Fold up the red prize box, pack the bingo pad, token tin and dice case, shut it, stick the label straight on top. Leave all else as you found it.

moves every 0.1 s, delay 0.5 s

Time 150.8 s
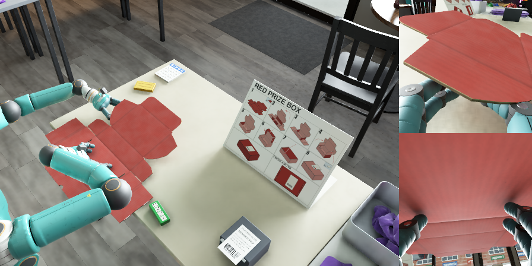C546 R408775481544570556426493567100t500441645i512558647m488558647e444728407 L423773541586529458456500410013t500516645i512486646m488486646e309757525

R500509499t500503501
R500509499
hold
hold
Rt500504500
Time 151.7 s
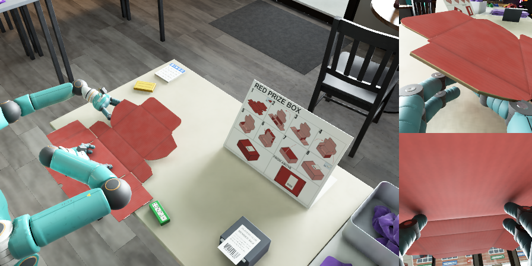C546 R408777481545570556426494567100t500440646i512558647m488558647e443728408 L423773541586529458456501410013t500515645i512486646m488486646e309757525

R500512499t500505501 L506496488515506482500
L505492487517508480500
L503488487518510480500
L501480487518511482500
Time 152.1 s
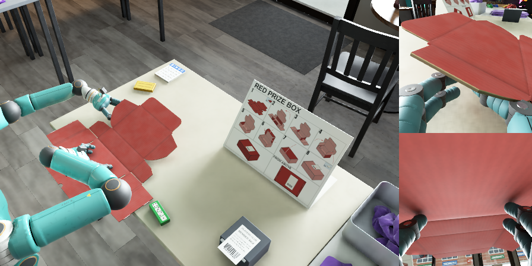C546 R408777481545569556426494567100t500440645i512558646m488558647e444729408 L423772541587527458455504411013t500515645i512486646m488486646e309758525

Rt500505502 L498473487519513483500
Ri500498501 L494471487520514485500e507487504
Rt500506502 L490474488521513486500i500501500e502485506
L487475488522512486500
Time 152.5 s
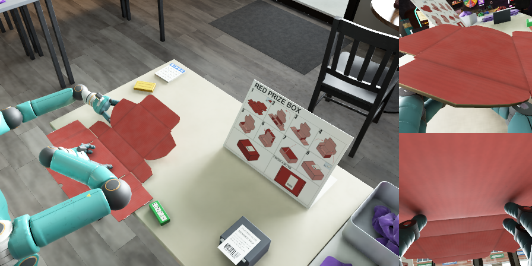C546 R408777481545569556426494567100t500440645i512558646m488558647e443729408 L424770537588515455453533419014t500516645i512484647m488486646e310764522

L486476486523511487500t500499500i500501500
L483479484524510487500
Rt500506501 L481481482524509487500
Ri500497501 L479483481524508488500
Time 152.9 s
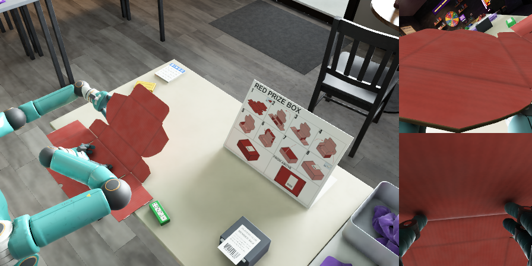C546 R408777481546569556426494567100t500441645i512558646m488558647e443729408 L423759531582508443453566441014t500516645i512485647m488486646e314762522

L478486480524507488500i500499500
L477490479524506488500
Ri500497500 L476493478524505488500e469495506
L475496477525504488500e465495505
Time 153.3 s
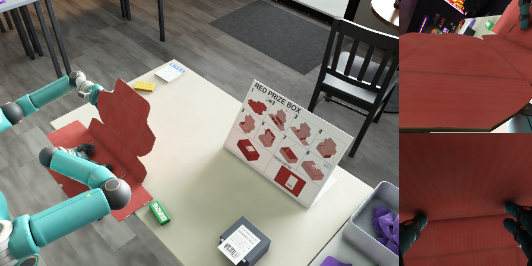C546 R408777481546569556426494567100t500441646i512558647m488558647e443729408 L416749524574514434461589475013t500516645i512486646m488486646e311758524

Ri500496500 L474499476525502488500i500498500
Rt500506501 L474503476524501486500
L474507476522501484500i500498501
Ri500496501 L478509480517501485500
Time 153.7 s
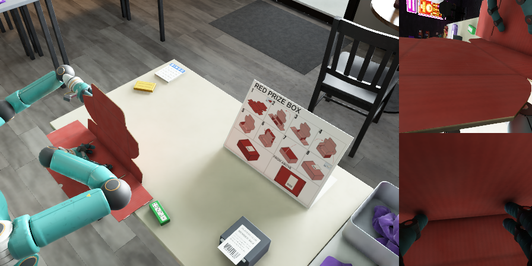C546 R408777481546569556426494567100t500441646i512558647m488558647e443729408 L407743516571524434475597508012t500515645i512487646m488486646e301757527

Rt500507500 L484508485512501488500
L490506490507501491500
Ri500495501 L494505494505501494500
Rt500507501 L497504497
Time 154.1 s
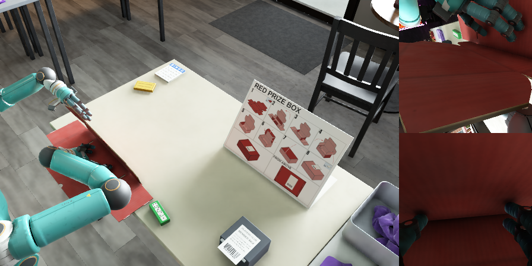C546 R408777481546569556426494567100t500441646i512558646m488558647e443729408 L395743505575535444495587549013t500515645i512486646m488486646e285756527

L500502500501500499500
hold
Ri500494501
Rt500507502 L501500501499500501500
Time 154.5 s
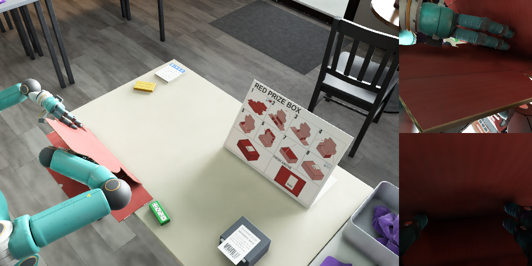C546 R408777481546569556426494567100t500441645i512559646m488558647e443729408 L387746498581531451511575565013t500515645i512485647m488486646e273761524

L506497506495500505500i500501500
Rt500508502 L512493513490500510500
L520491523484499516500
L525493530479499519500i500501499
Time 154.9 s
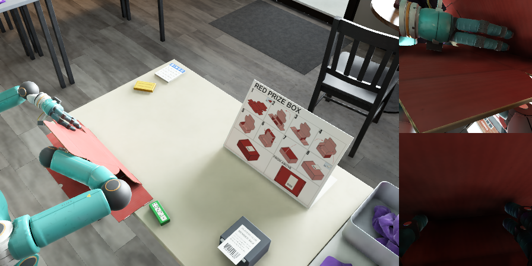C546 R408777481545569556426494567100t500441645i512559646m488558647e444729408 L387746497582530451513573567013t500515645i512485647m488486646e272762523

Ri500494502 L529499536475499518500
L529505539473498515500
Ri500493502 L526510540475497513500e537497499
Ri500493501 L520513541480498513500
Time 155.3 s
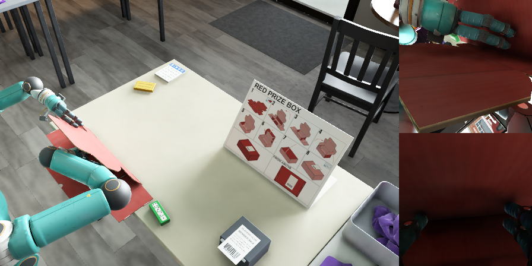C546 R408777481546569556426494567100t500441645i512558646m488558647e443729408 L389745500579533449508578562013t500515645i512485647m488486646e276760525

L508517543494500511500
L497522543509504509500
Rt500509501 L491528538517506508500
L491534527519506509500
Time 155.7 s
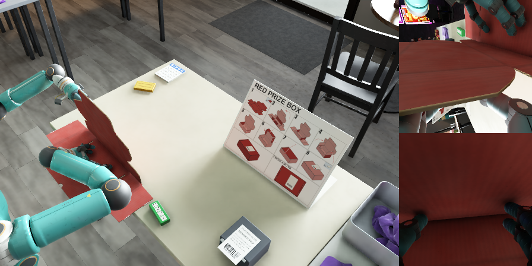C546 R408777481545569556426494567100t500441646i512558647m488558647e443729408 L401744516571530436483595525013t500515645i512486646m488486646e294757527

L492540506516504509500
L493540487512501508500
L495532479507500506500e479512502
L497520480504500504500
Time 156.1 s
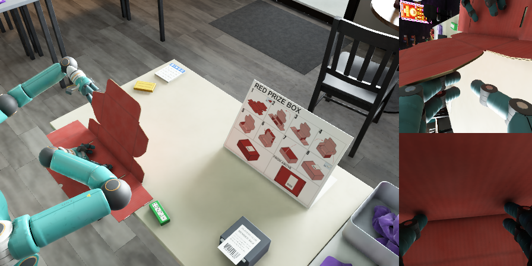C546 R408777481545569556426494567100t500441646i512558647m488558647e443729408 L403750531565535433471593520013t500515645i512486646m488486646e308750528

Ri500492500 L499511488
L500505496
hold
hold
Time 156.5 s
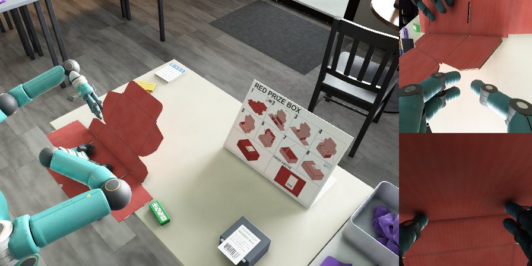C546 R408777481546569556426494567100t500441645i512558647m488558647e443729408 L399768533555559441461581543013t500515645i512485646m488486646e308750528

Rt500510501i500493501 L492500500i500500501
L483498497
L475495490
Ri500493502 L473491480
Rt500509502 L478489470
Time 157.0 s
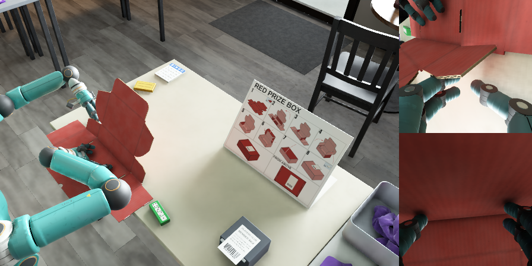C546 R408777481546569556426494567099t500441645i512557646m488558647e443729408 L399772529553561442459579545013t500515645i512485646m488486646e303752528

L487490465500500500500
L499492463500497500500
L510495464500494500500e493498500
Rt500510501 L520499469499491500500i500499500e503498501
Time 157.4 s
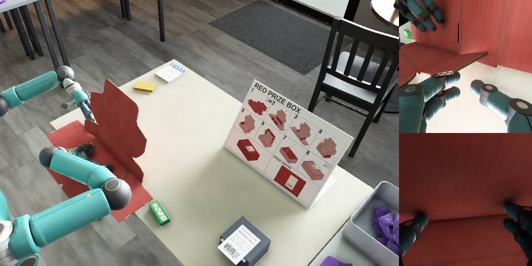C546 R408777481546569556426494567099t500441645i512557646m488558647e443729408 L392771527553561442458579545013t500515645i512485647m488486646e296752529

L526501476499489499500
L525504485500489499500
L520504492500492500500
L511503498500496500500m500498501
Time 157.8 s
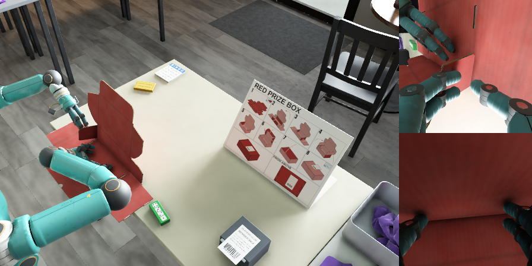C546 R408777481545569556426494567099t500441646i512557647m488558647e444729408 L386766512555562443457579545012t500515645i512486647m488486646e285752528

L500501502500500500500
Ri500494501 L485499510500507500500
L472497517500512501500
L463499522499513501500
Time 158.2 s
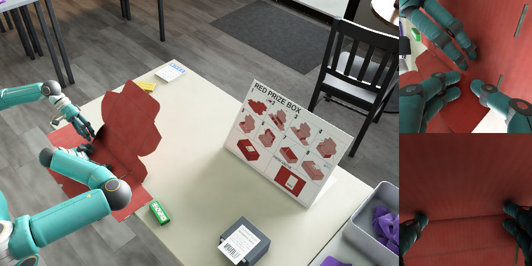C546 R408777481545569556426494567099t500441646i512557647m488558647e444729408 L396766501563561452452579538012t500515645i512485647m488486646e287752529

L460501523499511500500
L464502517500507500500m500501500
Ri500494500 L473502509500504500500
L485502503
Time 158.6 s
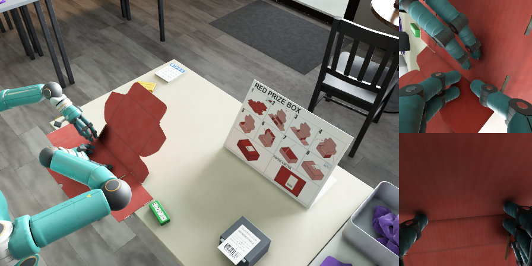C546 R408777481545569556426494567099t500441646i512557647m488558647e444729408 L397767501563562453451579537013t500515645i512485647m488485647e287752529

hold
hold
Rt500509500i500494501
hold
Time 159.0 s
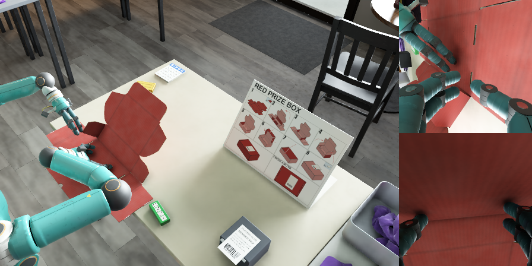C546 R408777481545569556426494567099t500441646i512557647m488558647e444729408 L381766510555561443458579544013t500515645i512485647m488485647e277750528

hold
Rt500509501 L501501502
L501502502
L501502502
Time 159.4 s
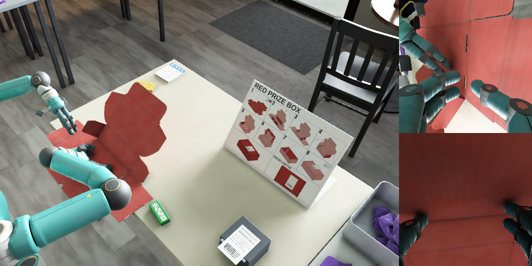C546 R408777481546569556426494567099t500442646i512557646m488558647e443729408 L375766510554561442459579545013t500515645i512485647m488486647e274750527

hold
Rt500509502i500494502
hold
R498507499
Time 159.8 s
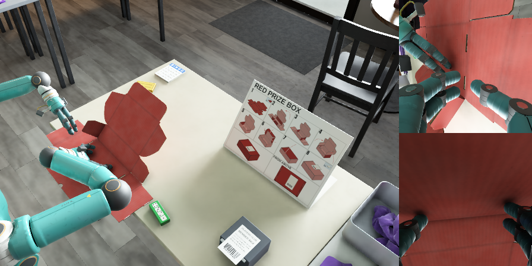C546 R408777481545569556426494567099t500441645i512557646m488558647e444729408 L375767510553561442459579545013t500515645i512485647m488486647e274750527

R496498497
R491488492498498501500
R486478487496493499500t500503500i500499500e500480498
R483477482492487496500t500495499i500504499
R483482481487482493500t500492499i500505499
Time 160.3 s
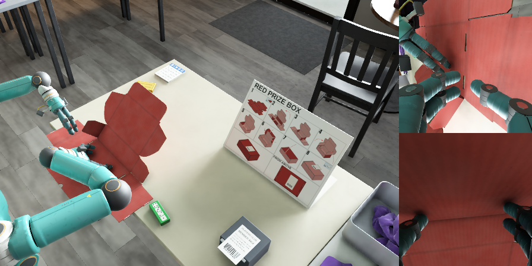C546 R408777481545569556426494567099t500441645i512557647m488558647e444729408 L375767511553561442459579545013t500515645i512485647m488486647e274750527

R484486480484478491500i500504499 L501500495501500502500
R484486479483476490500 L500497487504500504500
R483488478483476490500 L504495476508500507500
R483490479483477490500 L511495465512500510500e523482507
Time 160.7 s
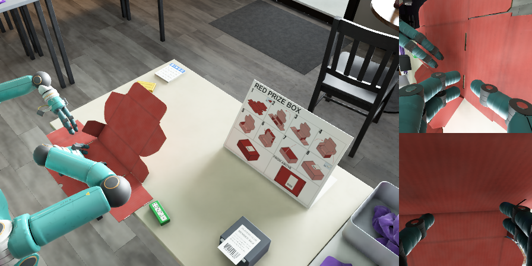C546 R404770477542572556421498561089t500449647i512553648m488558647e444725408 L375767511553561442459579545013t500515645i512485647m488486647e274750527

R483494481482477491500 L522497459514499511500
R481498483481478491500 L533501460515499509500
R479501486481479490500 L536507466513500507500
R478503489480480490500 L531512476512500506500
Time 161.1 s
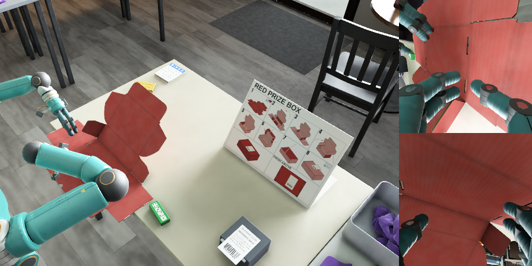C546 R397765469535578552408518535098t500442646i512557647m488558647e443714405 L376766509552564443456577547013t500515645i512485647m488486647e274748528

R479506491480481490500 L521516487509499504500
R483509494481482489500 L510517496504499502500
R489514497487486489500e478494522 L503515501
R494519499497493490500e479490517 L501512502
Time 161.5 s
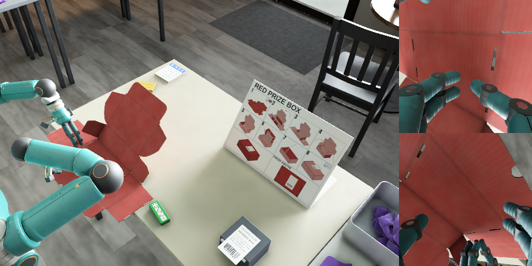C546 R389762459530586541408537491098t500442646i512557647m488558647e440706407 L386766491540582460445557562013t500515645i512485647m488486647e291743531

R497518499503498493500e484492512 L501508501
Re493496505 Lt500504502
Lt500506503
L500505499t500508504
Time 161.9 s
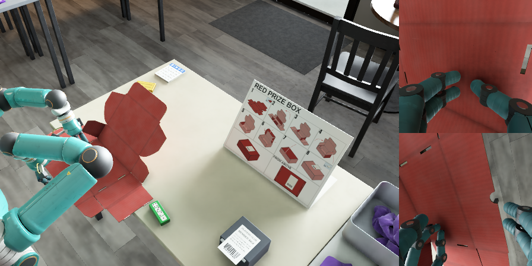C546 R381765455536590525422543455098t500442646i512557647m488558647e432703417 L394773487535588469442547567013t500515645i512485647m488486647e306744529

Lt500509504
Lt500510504
R501501501 Lt500511505
Lt500512505
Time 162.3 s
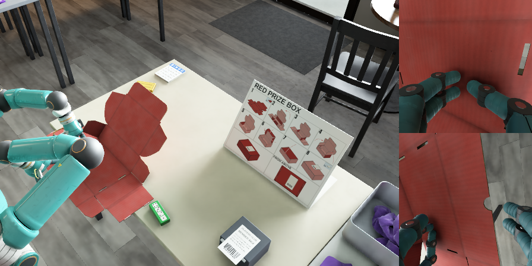C546 R380770455542586527428550453098t500442646i512557647m488558647e425700423 L394775487535588469442547566008t500510643i512485647m488486647e306745529

R501501501 Lt500513505
Lt500513505
Lt500514505
Lt500515505
hold
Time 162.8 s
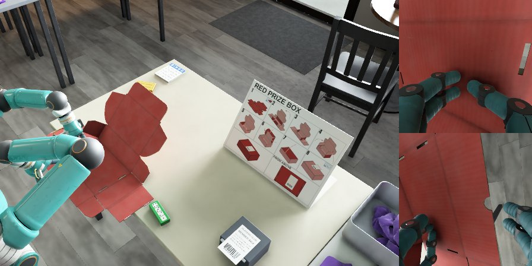C546 R380771455542587527427550453098t500442646i512557647m488558647e425700422 L394774487536588469442547567009t500511644i512485647m488486647e306745529

L500509500t500516505
L500510500t500517504
hold
Lt500518505
Lt500519505
hold
R502501501500501499500 Lt500520506
R505505502502501496500 Lt500521506
R508508505504500493500
R512507509504500492500
R515502513503500494500
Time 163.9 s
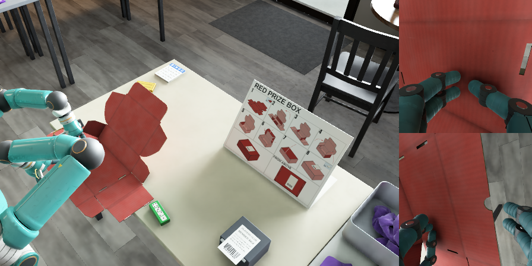C546 R380771455542587527427550453098t500442646i512557647m488558647e425700422 L394774487536588469442547566010t500513644i512485647m488486647e306745529

R516488514500500501500
R516475513496500507500
R518475514493500512500m500492502 Lt500521506
R519482516490501516500m500488503
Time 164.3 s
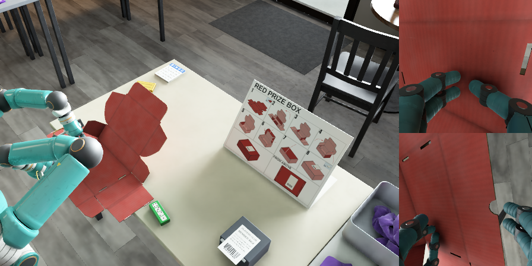C546 R382772456547583530430555455098t500442646i512557647m488558647e424701424 L394774487536588469442547566011t500513644i512485647m488486647e306745529

R519490515489501518500m500487503 Lt500521505
R517496514489501519500i500497500m500486503 L498511500
R515502512488500519500i500497500m500486502
R514507511488500519500i500497500m500486502
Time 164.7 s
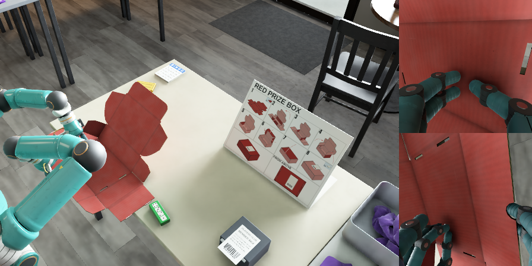C546 R388767461545585528429553453103t500442646i512559647m488566645e428699420 L395774487536588469442547567011t500514644i512485647m488486647e306745529

R512511509488500519500m500487502e508519497
R511515508489500519500i500500501m500487502e507520498
R509516506490501518500
R507517505491501515500i500501500m500488501
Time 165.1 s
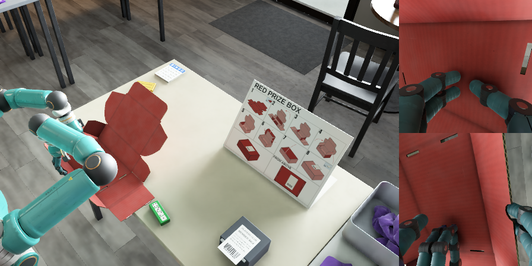C546 R394764466524596515419528448102t500442646i512559646m488563646e437702410 L395774487536588469442547567011t500514644i512485647m488486647e306745529

R504516504494500509500
R502514502
R501511501m500493502
R501508501m500496502
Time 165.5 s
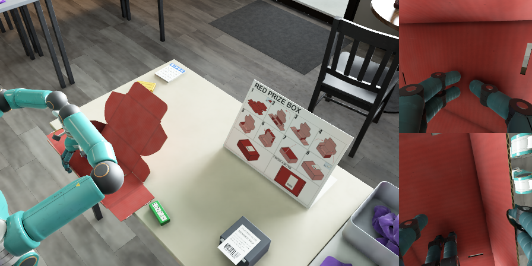C546 R397768469497600497416496445099t500441646i512557647m488558646e440710409 L395774487536588469442547567011t500514644i512485647m488486647e306745529

R501507501m500497501
Rm500498501
Rt500499500m500499501
hold
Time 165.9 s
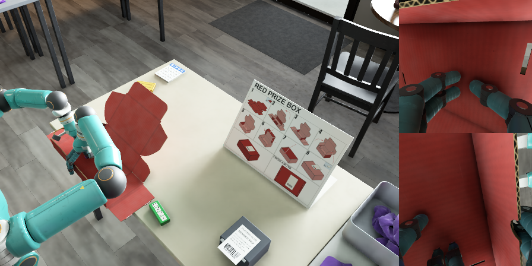C546 R398774470483598488418479447096t500442646i512557647m488552647e441717410 L395774487536588469442547567011t500514644i512485647m488486647e306745529

Rt500498500m500500501
R501508501m500499500
R501509501m500500499
hold
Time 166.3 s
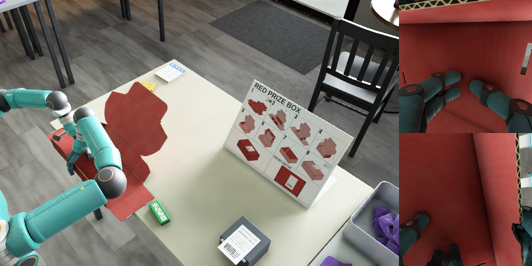C546 R398774470484598489418481447096t500442646i512558647m488553647e441717410 L395774487537588469442547567012t500514644i512485647m488486647e306745529

R501509501t500497500m500499500
Rm500499500
Rt500496500
R501509501 L498509500
R501510501m500498501 L498500500t500520506
R501511501t500495500 L496488501
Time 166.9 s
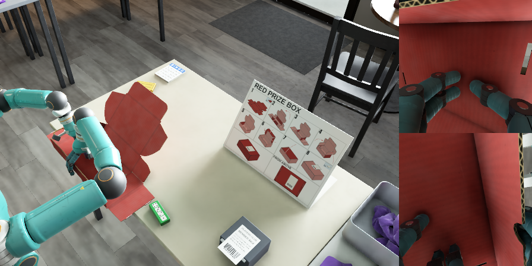C546 R398774470485598490417482447097t500443645i512558647m488557646e441717410 L395774487537588469442547567012t500514644i512485647m488486647e306745529

L489474507494500498500
Rt500494500 L480464513489500495500t500505501
R500511501m500496501 L468465515487500494500t500488497
Rt500493500 L461471513487500493500t500484496e443490503
L456477507488500492500
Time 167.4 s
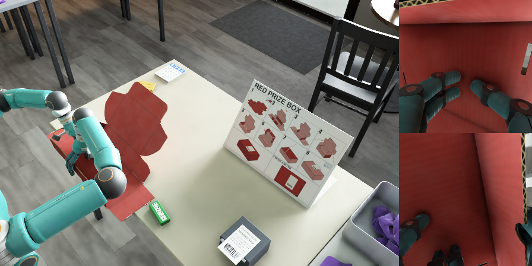C546 R398775470485598490417482447097t500443645i512558647m488558646e441717410 L395774487536588469442547567013t500515645i512485647m488486647e307745529

Rt500493500m500496501 L454482500489500492500t500493498
Rt500493500 L461492497492501494500e441485489
Rt500494500m500496501 L469501497494501496500e453483487
L474505497495501497500
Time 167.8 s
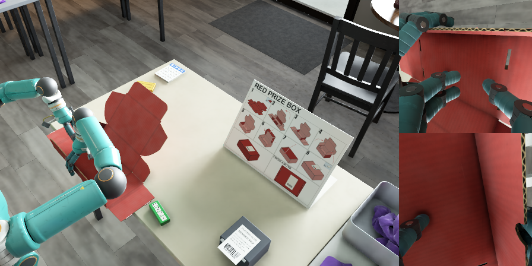C546 R398775470486599490417483447098t500443645i512558647m488559646e441717410 L388761489540583461444556561029t500532650i512485647m488486647e295741531

Re500508501 L476511497496500497500e464492485
R501512500 L478523497497500497500e471518486
Rm500496501 L481533498497501498500e478538488
Re501506501 L490538502497500499500e486536490
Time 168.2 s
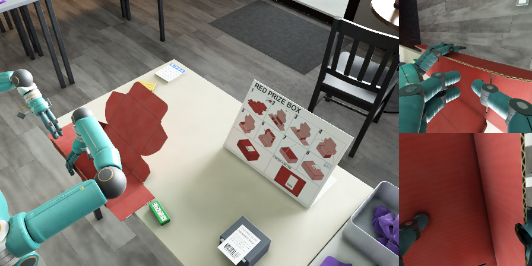C546 R398775470486599491417483447099t500442646i512558647m488558646e441717410 L369752491549570449452571551014t500517646i512485647m488486647e268735528

Rm500497501 L502537507
L514525517
Rt500495499 L522510528
R502513501 L529501528
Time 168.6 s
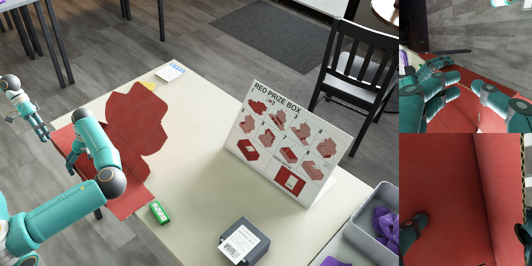C546 R398775470486599491417483447099t500441646i512558647m488557647e441718410 L357754488553564445456577547014t500516646i512485647m488486647e252734521

R502512500 L535499522
Rt500498500 L539499509500502500500
Rt500500501m500500501 L541500496500504500500
R501512498t500501501m500501500 L537500482500507500500m500498500
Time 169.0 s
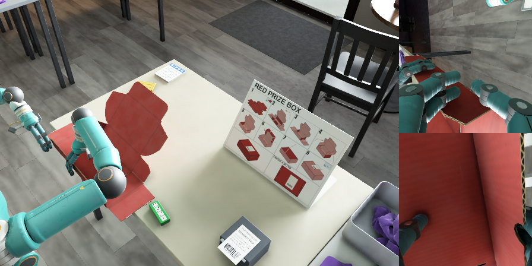C546 R398775470486599491417483447099t500441646i512558647m488557647e441717410 L356770491554561443458579544014t500516646i512485647m488486647e251746519

L529501472501511500500
Rt500502501 L519501469501512500500m500499500
Rt500503502 L510501470500510500500i500497501e524505500
Rt500504502m500499500 L503502477500507500500e513501500
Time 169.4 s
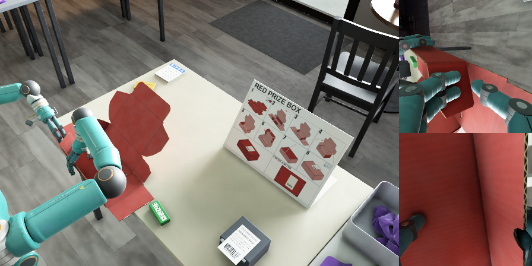C546 R398775471486599491417484447102t500437644i512558647m488555647e441717410 L369769500553561442459579545013t500516646i512485647m488487647e266751525

R500512498t500504502 L500501485500505500500
Rt500505502 L499502494499502501500i500495502
Rt500506502i500498501 L499503503499499501500
Rt500509501i500495500m500494501 L494503520500493500500i500492504
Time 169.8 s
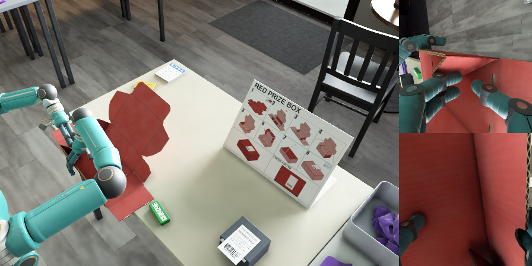C546 R398775470487599492417484446103t500438644i512558647m488558647e441717410 L382769489544562435466579551013t500516646i512487646m488485647e285757527

Rt500513502i500493501m500491502 L487501538500486500500i500493503
Rt500514502i500492501m500490502 L481497547500485500500i500496501
Rt500511501i500497500m500494501 L477493547500488500500i500499500
Rt500509501 L472486541500492500500i500502499
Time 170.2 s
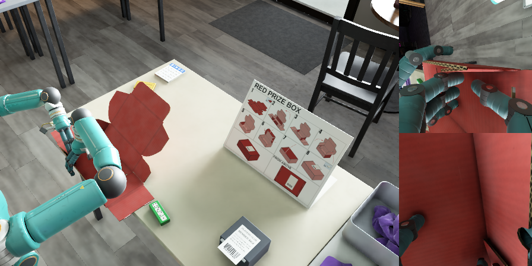C546 R398775470488599492417485446105t500437645i512558647m488561646e441717410 L383769483540562432469579553012t500516646i512490644m488485647e289757527

Rt500507501i500502499m500499500 L468479534i500503499e468477497
Rt500506501i500503500 L471478523i500503499
Rt500505501i500503500m500501500 L478482513
Rt500505501 L488490506
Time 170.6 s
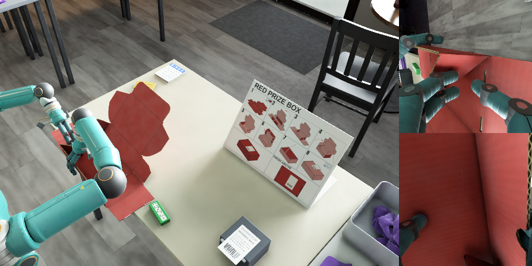C546 R399775471487599492417485446097t500440645i512551647m488556647e441717410 L378769496550561439461579548016t500516646i512482648m488485647e277754527

R499512498t500504501i500502499 L496497503
L500500501
Rm500499500
Rt500504502i500501500m500499500 L500501501t500502500i500499500m500498500
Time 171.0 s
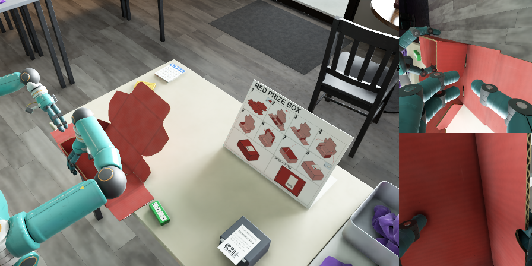C546 R399775471487599492417484446096t500440644i512551647m488555647e441717410 L365761511554561443458579545015t500516646i512484647m488485647e264746525

L493503506499498500500t500510500i500490500m500490500
L484506513498497499500t500518500i500482500m500482500
Rt500503501 L473511520498495498500t500524500i500475500m500475500e474510487
L464516525497492497500t500527499i500473499m500473499e467518481
L462524526495491495500t500525499i500474499m500474499e466527476
